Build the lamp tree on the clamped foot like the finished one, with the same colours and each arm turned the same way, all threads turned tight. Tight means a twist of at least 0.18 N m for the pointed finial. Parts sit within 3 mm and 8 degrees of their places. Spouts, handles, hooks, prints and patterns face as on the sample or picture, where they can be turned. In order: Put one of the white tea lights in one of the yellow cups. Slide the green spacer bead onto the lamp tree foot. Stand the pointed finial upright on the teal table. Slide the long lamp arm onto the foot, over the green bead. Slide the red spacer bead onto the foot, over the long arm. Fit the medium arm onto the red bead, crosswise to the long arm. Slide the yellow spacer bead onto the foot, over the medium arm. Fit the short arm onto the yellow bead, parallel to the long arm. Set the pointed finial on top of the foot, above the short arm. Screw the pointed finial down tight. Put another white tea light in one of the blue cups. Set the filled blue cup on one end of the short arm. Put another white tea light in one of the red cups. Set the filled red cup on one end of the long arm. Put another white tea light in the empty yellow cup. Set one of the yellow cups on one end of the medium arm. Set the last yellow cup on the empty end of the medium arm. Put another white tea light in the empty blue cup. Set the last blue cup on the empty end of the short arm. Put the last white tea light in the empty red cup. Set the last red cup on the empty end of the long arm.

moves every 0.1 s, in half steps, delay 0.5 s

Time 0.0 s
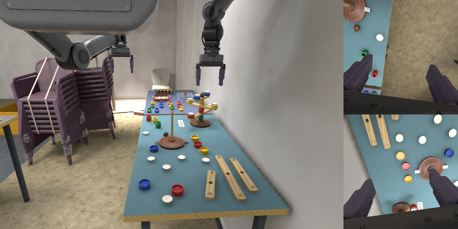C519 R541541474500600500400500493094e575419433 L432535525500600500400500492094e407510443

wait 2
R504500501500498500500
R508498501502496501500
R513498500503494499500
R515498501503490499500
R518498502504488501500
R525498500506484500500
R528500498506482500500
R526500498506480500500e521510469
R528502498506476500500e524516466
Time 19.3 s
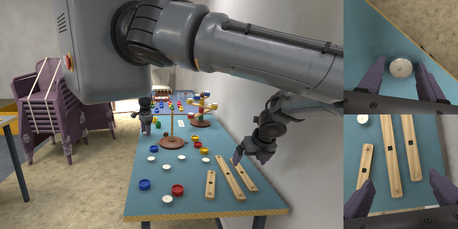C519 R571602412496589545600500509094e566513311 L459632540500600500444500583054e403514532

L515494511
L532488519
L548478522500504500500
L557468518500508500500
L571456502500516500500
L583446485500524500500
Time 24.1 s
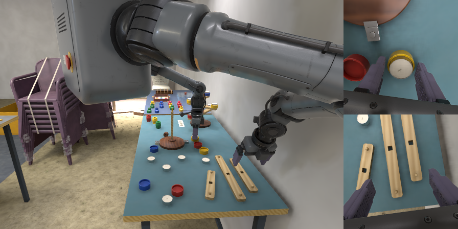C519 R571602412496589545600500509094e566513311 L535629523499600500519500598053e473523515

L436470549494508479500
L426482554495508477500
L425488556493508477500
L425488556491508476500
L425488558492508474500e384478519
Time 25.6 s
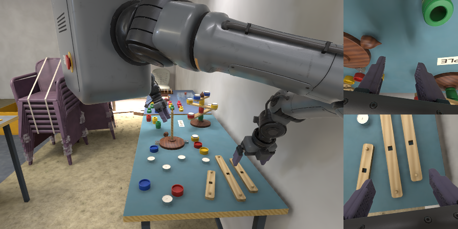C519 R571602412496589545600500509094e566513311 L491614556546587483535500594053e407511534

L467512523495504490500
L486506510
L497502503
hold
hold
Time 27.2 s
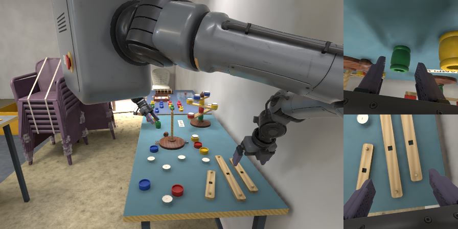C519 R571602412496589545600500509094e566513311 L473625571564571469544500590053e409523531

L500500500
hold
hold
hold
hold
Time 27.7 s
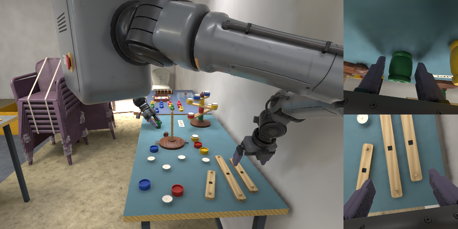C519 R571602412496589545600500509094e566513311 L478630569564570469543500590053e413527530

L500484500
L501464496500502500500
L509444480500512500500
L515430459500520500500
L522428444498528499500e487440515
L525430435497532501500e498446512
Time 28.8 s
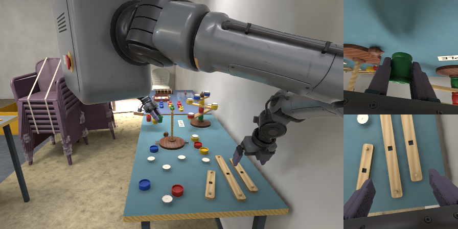C519 R571602412496589545600500509094e566513311 L481614561559571461555499583035e407514533

L527430431498536499500
L527432431498536499500
L529432431500534500500
L529434431500534500500
L526438433497534501500e549472503
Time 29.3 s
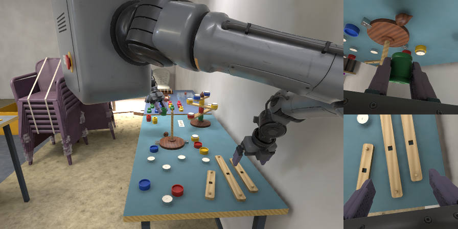C519 R571602412496589545600500509094e566513311 L488595541544571445578500562035e407504535

L525448435497534501500e556472501
L523462442500532500500e554476501
L515492461500524500500
L506516481500516500500
L502518492
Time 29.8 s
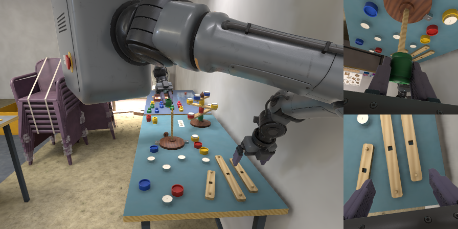C519 R571602412496589545600500509094e566513311 L496576522524571433594500533035e415497537

hold
hold
hold
L499514502498500499500
L499528504
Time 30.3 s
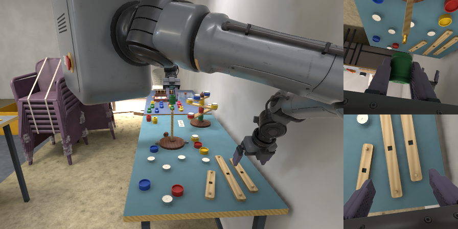C519 R571602412496589545600500508094e566513311 L500570509506570429600500508035e428493537

L499534502
L501530503
L500526500
L500520500
L500518500
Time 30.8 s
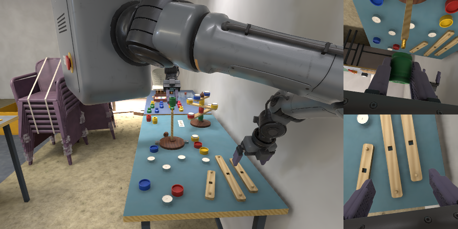C519 R571602412496589545600500509094e566513311 L500573509505570429600500507035e429494537

L500518500
L500524500
L500534500
L500548500
L500558500
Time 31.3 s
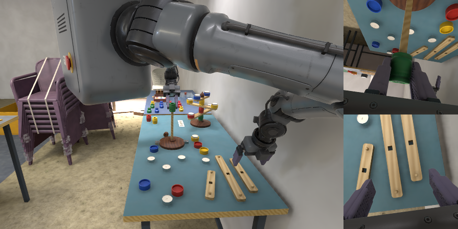C519 R571602412496589545600500509094e566513311 L501580510506570429600500508035e431497537

L500562500
L500564500
L500564500
L500562500
L501562503
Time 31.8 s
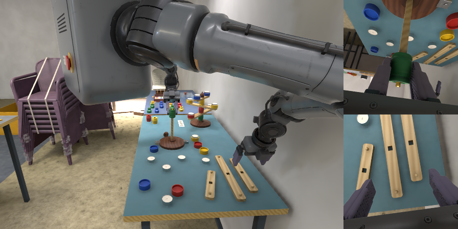C519 R571602412496589545600500508094e566513311 L501590510505570429600500507035e434501537

L502562501
L500558500
L500550500
L500536500
L500520500
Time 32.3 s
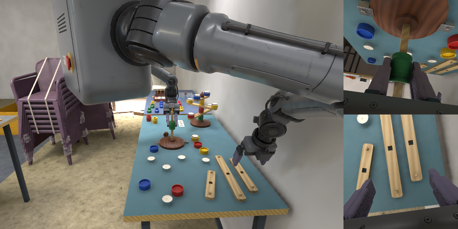C519 R571602412496589545600500508094e566513311 L501608510505570429600500507035e440510534

L500512500
L500508500
L500504500
hold
hold
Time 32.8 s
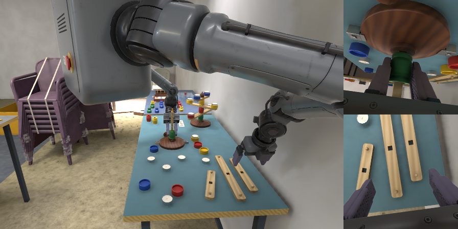C519 R571602412496589545600500509094e566513311 L501621510506570429600500508035e446519531

L500500500
hold
hold
hold
L500500500500500500519
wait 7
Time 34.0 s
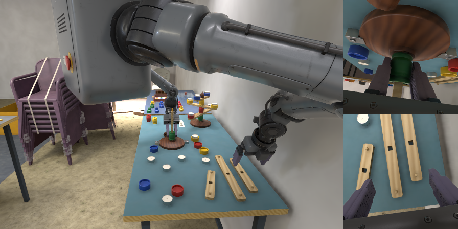C519 R571602412496589545600500509094e566513311 L501622510506570429600500508035e447520530

L498490512
L498478527
L498468539502502501500
L493466546504506501492
L487474559511512499500
L482486570519520500500
L479498571523524499500
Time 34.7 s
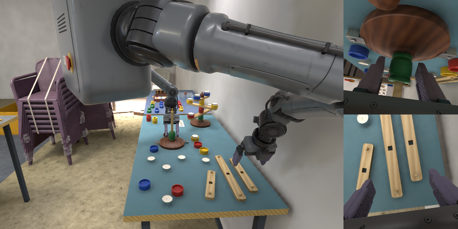C519 R571602411496589545600500508094e566513311 L500621510506570429600500508054e447519530

L481510565525524500500
L480526555525524500500e522506490
L484536543522524497500e516522490
L488534530516518497500
L494526519511512497500
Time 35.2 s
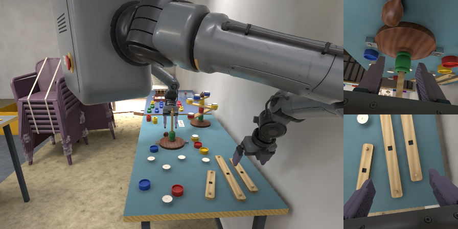C519 R571602412496589545600500508094e566513311 L497614525499576435600499498049e451512531

L499514510
hold
L500500500502500501500
hold
hold
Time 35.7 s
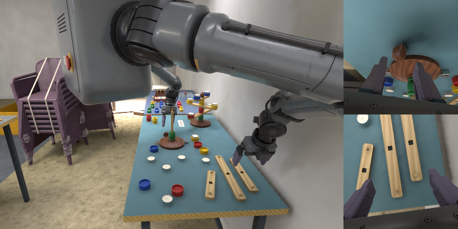C519 R571602411496589545600500508094e566513311 L493621539489587453597500477046e457513528

L498518493
L495534484
L494540479
L495536482500500500467
L497524489
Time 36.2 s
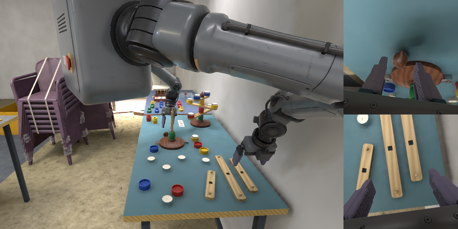C519 R571602412496589545600500509094e566513311 L493623540488589456597500475046e457513528

L498512493
hold
L500502500
hold
hold
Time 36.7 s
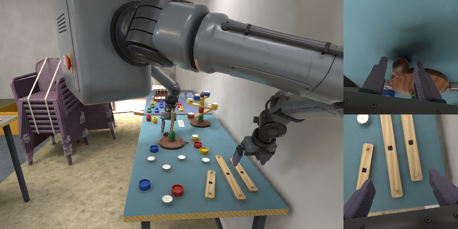C519 R571602412496589545600500508094e566513311 L491631537488589456597500475046e457518527

hold
hold
L501484509
L503468518503500499500
L502464528512504495500
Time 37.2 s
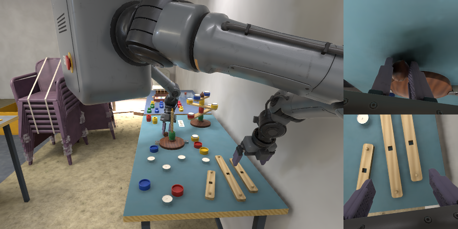C519 R571602412496589545600500509094e566513311 L491632536488589456597500475029e457519527

L498472531523508493500
L498484527530510491500
L496494524535510490500
L495498522535510488500
L493500521533510488500
L492500518532510485500
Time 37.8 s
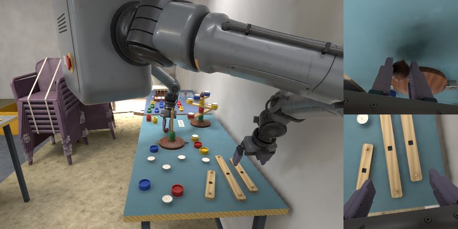C519 R571602412496589545600500509094e566513311 L492626540490592462596500473029e454514529

L491500514532512485500e443498509
L490500511534512486500e441504506
L488500511534510486500
L487500508533510483500
L486500506531510483500
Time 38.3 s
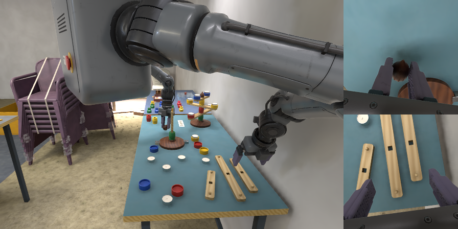C519 R571602412496589545600500509094e566513311 L490625547498600494593500464029e440506535

L482500503531512483500e441514495
L484500499531512483500e439518493
L482500496531510481500e440518491
L482500496531510481500e442518490
L480500496530512480500e445522487
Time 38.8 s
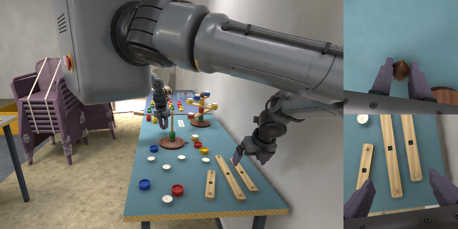C519 R571602412496589545600500509094e566513311 L487625549513596525589500454029e425506537

L483498494530512478500e459532485
L483498494530510478500e473538485
L482500496528510478500e487548483
L484500497528512478500e495556482
L484498497528512478500e500560479
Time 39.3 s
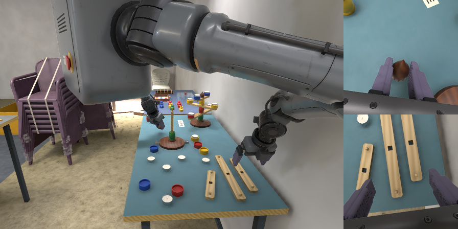C519 R571602412496589545600500509094e566513311 L482624549532581549584500445029e409510535

L487498496523508482500e502552480
L493498496517506487500e503538484
L499500497509504492500
hold
hold
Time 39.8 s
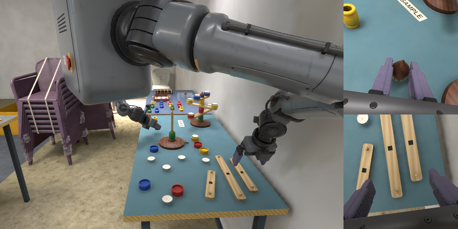C519 R571602412496589545600500508094e566513311 L477624548552557564578500437029e402521530

L502514501
L502528501
L501532498
L501528498
L500518500
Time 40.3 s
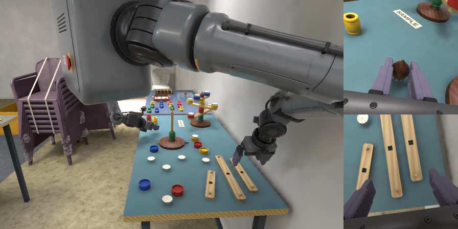C519 R571602412496589545600500509094e566513311 L475623547558546567576500435029e402529527

L499510502
hold
hold
L500500500500500500500
hold
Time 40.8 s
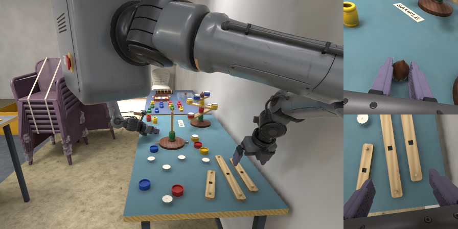C519 R571602412496589545600500509094e566513311 L476630547558546567576500435029e405534525

hold
hold
L500500500500500500517
hold
hold
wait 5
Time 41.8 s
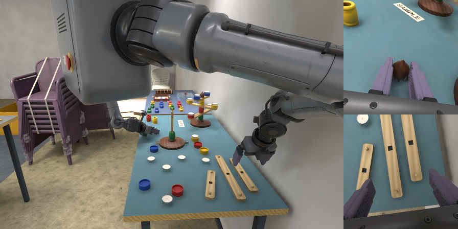C519 R571602412496589545600500509094e566513311 L476630547558545567576500435029e405535525

R496512505500500500460 L490490491499500502500
R490528511500500500460 L481480479
R481546521500500500460 L473470474499502502500
R479562527 L476460477497504501500
R477566531500502500471 L496450511491512508500e446432512
R477564531 L519444546487520515500
R481550525 L533448567484524516500
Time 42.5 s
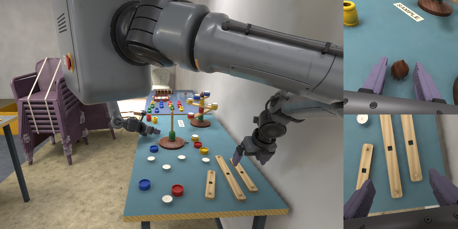C519 R571603412496589545600500509094e566513311 L475630546558546567576500435046e404534525

R489532513 L537462573482526517500
R497514501 L539474576482526522500
L539478582484526522500
L540480584484524522500
L538482584486524525500
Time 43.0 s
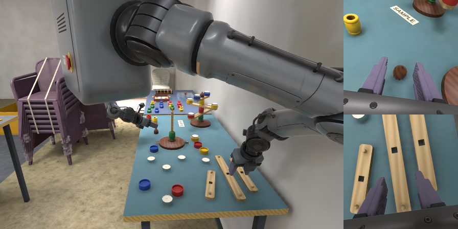C519 R565619419496589545600500508050e568523321 L473618547560553559570501428046e393519528

R500500500 L539484580488524525500
L537484575488522524500
L528488557492518518500
L517492537496512511500
L507498517498506506500
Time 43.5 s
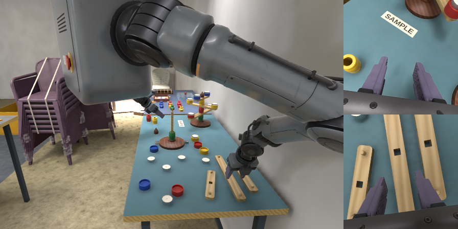C519 R563623421496589545600500508050e567526323 L484610568560572535550500413046e390506530

L503500505
hold
hold
R499516510502500501500
R498534520
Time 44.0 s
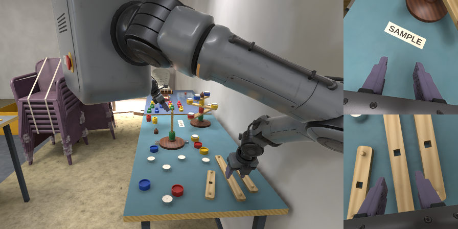C519 R563623421497589545600500508050e567526323 L492606586551584518533500406046e405508534

R496540524
R498536520500500500468
R498524512
R500512506
hold
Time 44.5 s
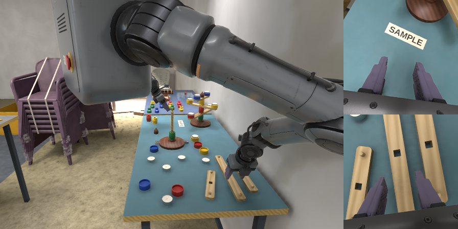C519 R563626422496589545600500508050e567527324 L493606587550585517532500405046e407508535

hold
hold
hold
hold
hold
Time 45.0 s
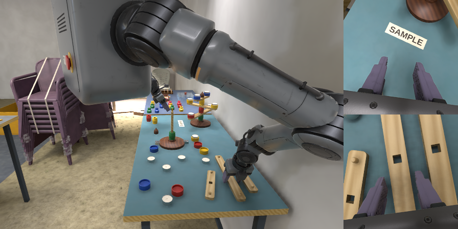C519 R563632426496589546600500508043e567532330 L492606587550585517532500405046e407508535

R501484492
R498466487
R486448506
R469438530
R453438554
R447442567e516496554
R444446570e516498566
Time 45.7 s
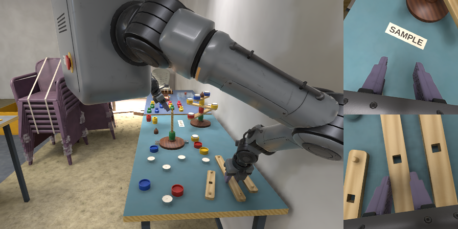C519 R562631426496589545600500508033e567531329 L492606587550585517532500405046e407508535

R446446571e513500571
R446446571e509500576
R446446571e505498583
R446446571e501494589
R446446571e498490592
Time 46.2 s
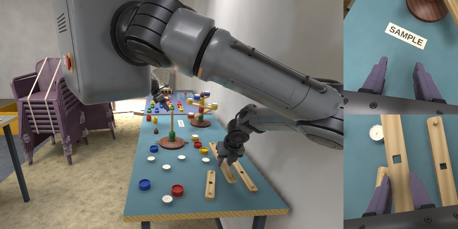C519 R553616435496589546600500508033e570528334 L492606587550585517532500405046e407508535

R446448571e493488594
R444448570
R444446570
R446446571
R446446571
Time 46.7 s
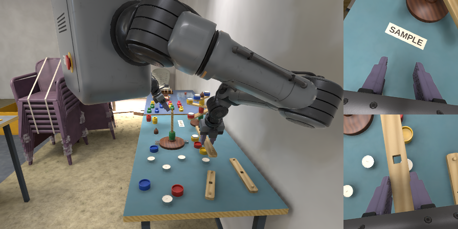C519 R538601454496589545600500508033e572527356 L493606587550585517532500405046e407508535

R445446573
R445448573503500499500
R443452572e461446582
R443456572e455438580
R449466567
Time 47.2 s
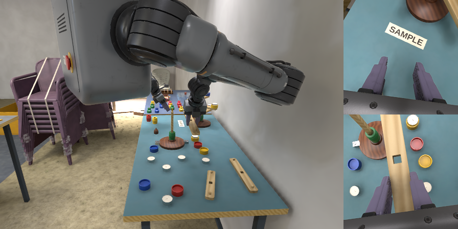C519 R522586474496589545600500508033e568522382 L492606587550585517532500405046e407508535

R462494546
R479518525
R492518510
hold
hold
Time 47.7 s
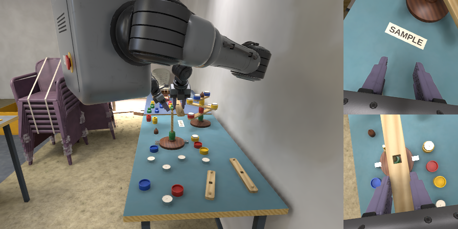C519 R507572494497589546600500508033e556510407 L493606587550585517532500405046e407508535

hold
R500516500
R500530500497500501500
R500534500
R503530499
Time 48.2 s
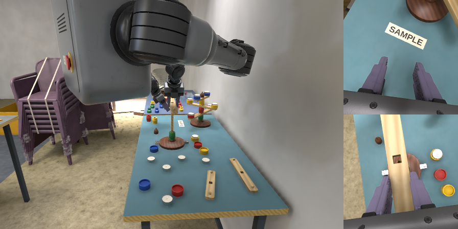C519 R501573502497589546600500508033e550510413 L493606587550585517532500405046e407508535

R501526498
R500520500
R500518500
R500518500
R500528500
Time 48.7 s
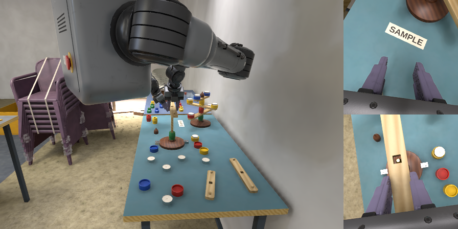C519 R501579501496589545600500508033e549512413 L492606587550585517532500405046e407508535

R500542500
R500554500
R500560500
R500564500
R500564500
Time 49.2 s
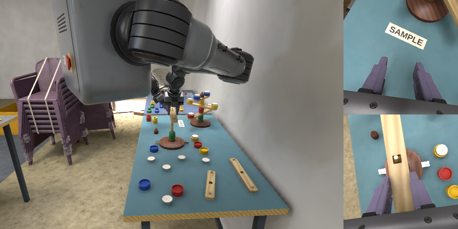C519 R501585501496589545600500508033e549516412 L492606587550585517532500405046e407508535

R500562500
R500556500
R500538500
R500520500
R500512500
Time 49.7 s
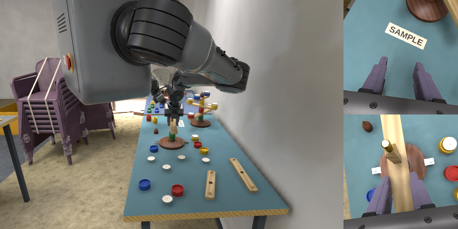C519 R501602501496589545600500508033e547523411 L492606587550585517532500405046e407508535

R500508500
hold
hold
R500502500500500500517
hold
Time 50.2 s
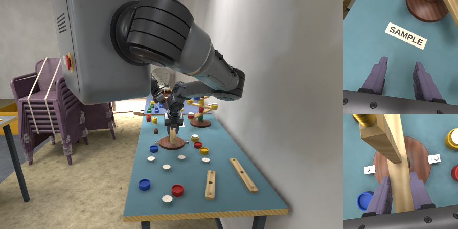C519 R501613501496589545600500508033e544529410 L492606587550585517532500405046e407508535

hold
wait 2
R500500500
hold
hold
R501484492 L481500506500500500508
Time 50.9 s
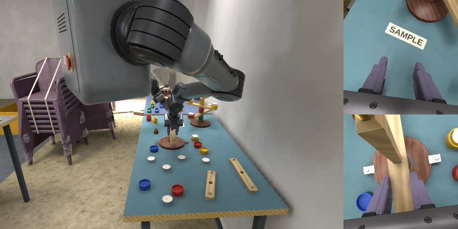C519 R501614501496589546600500508038e544529410 L492606587550585517532500405046e407508535

R504468482500502500500 L457502516
R512456468498506499500 L429506523
R525454456498514499500 L410510530
R544460443496524501500 L403516534
R558474431494530500500 L403524534
R563488428496534501500 L407534533
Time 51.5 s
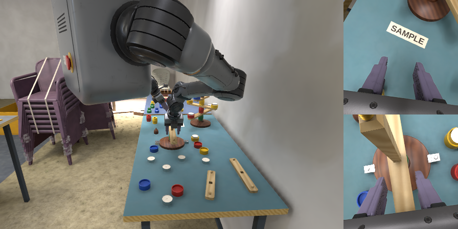C519 R501611500496589546600500507050e545529410 L490606588550585517532500405046e406508535

R565500429496536501500 L412540530
R565510429494534500500 L434536523
R565516429496534501500 L457524516
R566518427495534503500 L479512508
R566520427495534503500
